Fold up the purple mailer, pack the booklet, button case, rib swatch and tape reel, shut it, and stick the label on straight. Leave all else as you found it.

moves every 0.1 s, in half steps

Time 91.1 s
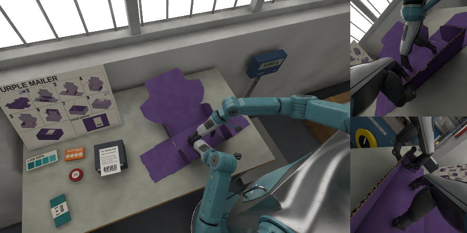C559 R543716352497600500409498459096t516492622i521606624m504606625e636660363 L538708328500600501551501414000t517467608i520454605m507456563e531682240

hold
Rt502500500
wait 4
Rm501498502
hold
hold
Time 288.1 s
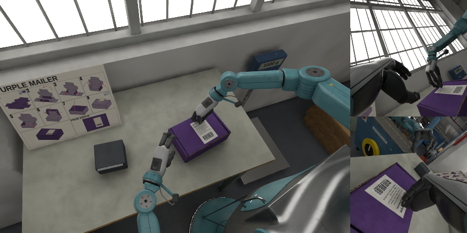C559 R539695364498600498414497449000t515538625i521551625m504554626e627630367 L507674325540557572504577436050t515485624i521420625m504421625e505669207

R500526500t500505498i500497499m501498499
R500528500t501516494i499490496m501495497
R501530498t502527487i498483492m501492495
R501530498t503535482i497478489m501489495
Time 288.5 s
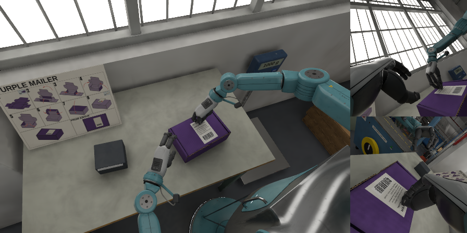C559 R539696364497600498414497450000t516541624i521549625m505548623e626630366 L507673324540557572504577436050t515485624i521420625m504421625e505669207

Ri497479488m500492496
Rt503528485i498481490m499495497
Rt504531483i497479489m499495497
hold
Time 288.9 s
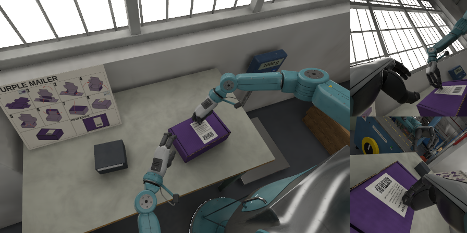C559 R539697364497600498414497449000t514544623i521549625m504545622e626631366 L507673324540557572504577436050t515485624i521420625m504421625e505669207

Ri497479489
hold
hold
R503482497e508482507
R509442499t505529484i497480489e519458516
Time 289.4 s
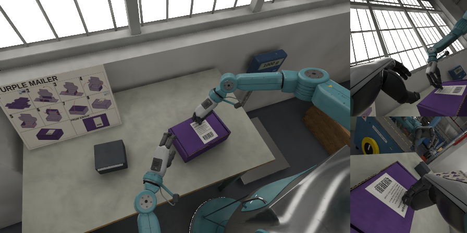C559 R539696364498600498414497449000t515545623i522550625m505545622e627630367 L507674324540557572504577436050t515485624i521420625m504421625e505669207

R535426514t503515492i498491495m500505500e546454520
R571444526t501490500i500512500m499521503e572466518
R589460536t501473502i500527500m499534504e585476513
R593470537t500471503i500525500m500527503e586484506
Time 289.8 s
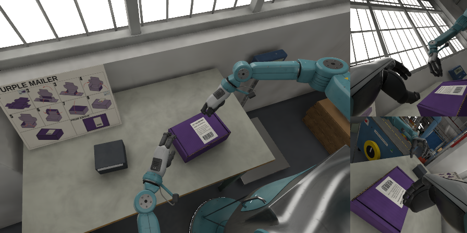C559 R552683369497600498414497449009t516538623i522560625m504563625e640622371 L507673325540557572504577436050t515485624i521420625m504421625e505669207

R593474537t500476502i499519500m500516500e586484500
R595474536
R597474539
R589476536i500501500
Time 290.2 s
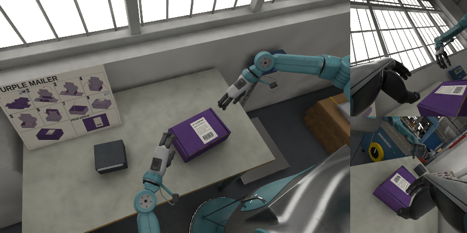C559 R572677377497600498414496449049t515515625i521579625m504579625e659619370 L507673325540557572504577436050t515485624i521420625m504421625e505669207

R554486521
R519496507
hold
hold
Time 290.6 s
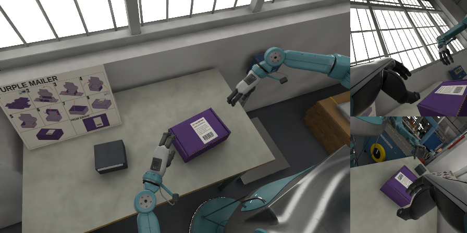C559 R579675380497600498414496449050t515514625i521579625m504579625e664618368 L507673325540557572504577436050t515485624i521420625m504421625e505669207

hold
hold
R498500499
hold
hold
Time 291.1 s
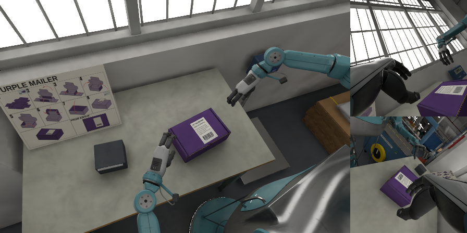C559 R579676379497600498414497449050t515514625i521579625m504579625e664618368 L507673325540557572504577436050t515485624i521420625m504421625e505669207

hold
hold
hold
hold
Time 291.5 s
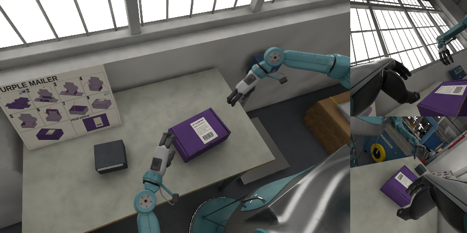C559 R579675379497600498414497449050t515514625i521579625m504579625e664618368 L507673325540557572504577436050t515485624i521420625m504421625e505669207

hold
hold
hold
hold
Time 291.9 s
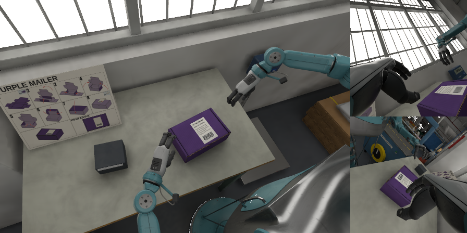C559 R579675379497600498414497449050t515514625i521579625m504579625e664618368 L507673325540557572504577436050t515485624i521420625m504421625e505669207

done
